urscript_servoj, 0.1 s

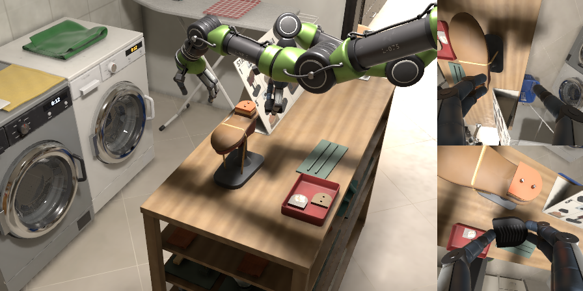R joints -18 26 84 33 -108 86, 596 -15 257, 18 -8 -98, 49 -86 16, 47, tips 0 -32 145, 12 33 146, -12 33 146. L joints -7 50 47 4 -59 -166, 796 99 293, -5 -22 -97, 100 5 -6, 78, tips 0 48 146, 12 -47 147, -12 -47 147. Torso joints 845. Base. Camera 70 1201 1019, 42 -71 -57, -86 -51 -1
servoj([-0.3109, 0.4504, 1.4739, 0.5806, -1.8860, 1.5042]) # right
rq_move(159) # right
set_thumb([0.000, -0.032, 0.145]) # right
set_index([0.012, 0.033, 0.146]) # right
set_middle([-0.012, 0.033, 0.146]) # right
servoj([-0.1159, 0.8720, 0.8161, 0.0776, -1.0216, -2.9024]) # left
rq_move(98) # left
set_thumb([0.000, 0.048, 0.146]) # left
set_index([0.012, -0.047, 0.147]) # left
set_middle([-0.012, -0.047, 0.147]) # left
set_torso([0.845])
set_base([0.000, 0.000, 0.0000])

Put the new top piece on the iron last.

servoj([-0.2710, 0.5385, 1.3859, 0.6504, -1.7823, 1.7753]) # right
rq_move(188) # right
set_thumb([0.000, -0.022, 0.143]) # right
set_index([0.012, 0.025, 0.145]) # right
set_middle([-0.012, 0.025, 0.145]) # right
rq_move(97) # left
